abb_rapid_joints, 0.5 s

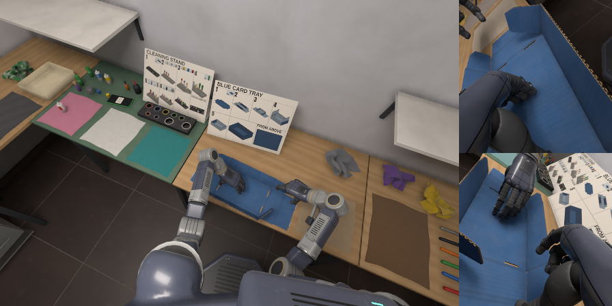R joints -48 26 70 95 25 -96 -78, 468 -96 99, 11 19 -98, 48 85 22, 47, tips 15 4 123, 15 89 123, 6 44 75, -10 40 66, -22 39 60. L joints 14 31 -12 60 43 -99 -101, 478 151 16, 1 -2 -100, 19 98 -2, 90, tips 15 6 124, 21 -99 126, 4 -100 125, -12 -100 122, -28 -99 105. Torso joints 600. Base. Camera 97 121 1004, 50 7 -86, 21 -98 5
T_ROB_R: MoveAbsJ [-47.7,26.1,69.8,95.3,24.8,-96.2,-77.9], vmax, fine, tool0;
T_ROB_R: g_MoveTo 47.5;
T_ROB_R: Set_thumb [14.7,3.9,123.2];
T_ROB_R: Set_index [15.1,88.9,123.3];
T_ROB_R: Set_middle [5.7,43.9,74.8];
T_ROB_R: Set_ring [-9.9,39.9,66.2];
T_ROB_R: Set_little [-21.6,39.1,59.8];
T_ROB_L: MoveAbsJ [13.7,31.5,-11.6,60.4,43.4,-99.5,-101.3], vmax, fine, tool0;
T_ROB_L: g_MoveTo 90.4;
T_ROB_L: Set_thumb [14.8,5.7,124.2];
T_ROB_L: Set_index [21.0,-99.2,125.5];
T_ROB_L: Set_middle [3.7,-100.3,125.1];
T_ROB_L: Set_ring [-12.3,-99.7,121.6];
T_ROB_L: Set_little [-27.6,-98.8,105.3];
Set_torso [599.7];
Set_base [0.0,0.0,0.0];

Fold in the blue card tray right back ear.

T_ROB_R: MoveAbsJ [-22.2,40.4,53.6,72.8,6.9,-98.4,-87.5], vmax, fine, tool0;
T_ROB_R: g_MoveTo 72.2;
T_ROB_R: Set_thumb [15.1,-12.3,122.6];
T_ROB_R: Set_index [14.9,106.1,123.5];
T_ROB_R: Set_middle [5.5,44.1,74.6];
T_ROB_R: Set_ring [-9.9,39.9,66.3];
T_ROB_R: Set_little [-21.4,39.1,59.9];
T_ROB_L: MoveAbsJ [13.2,31.3,-12.1,58.0,42.3,-97.6,-101.8], vmax, fine, tool0;
T_ROB_L: g_MoveTo 75.1;
T_ROB_L: Set_thumb [13.9,-2.2,126.2];
T_ROB_L: Set_index [21.5,-99.3,125.5];
T_ROB_L: Set_middle [3.0,-99.0,127.2];
T_ROB_L: Set_ring [-12.2,-99.9,121.5];
T_ROB_L: Set_little [-27.4,-100.1,104.5];
Set_torso [598.7];
